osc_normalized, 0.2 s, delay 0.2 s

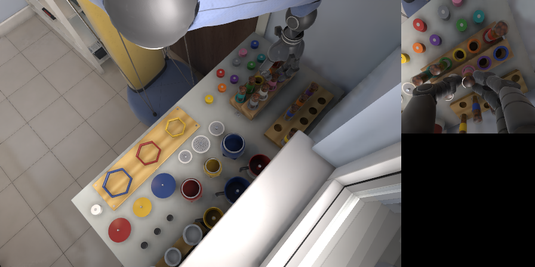R 721 69 912, 0 -1 -100, 61 79 0, 21, tips 0 -23 177, 15 20 178, -15 20 178. Base. Camera 866 -471 1655, -26 24 -94, 76 65 -4

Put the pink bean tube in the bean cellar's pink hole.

[0.001, -0.001, 0.059, 0.002, 0.002, -0.014, 0.54, 0.000, -0.017, 0.003, 0.000, 0.030, 0.006, 0.000, 0.031, 0.006, 0.000, 0.000, 0.000]
